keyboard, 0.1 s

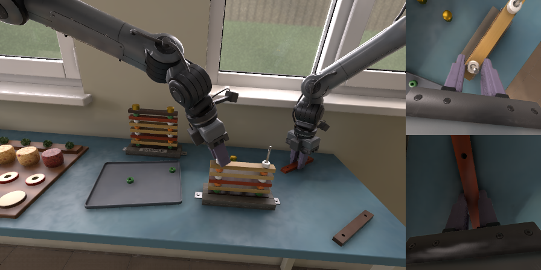R 374 415 644, 12 99 8, 54 0 -84, 21. L 65 291 462, 40 90 17, 39 0 -92, 30. Base. Camera 429, 3 45 89, 100 -6 0

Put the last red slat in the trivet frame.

R> a5 r12 s3 x21 L> r13
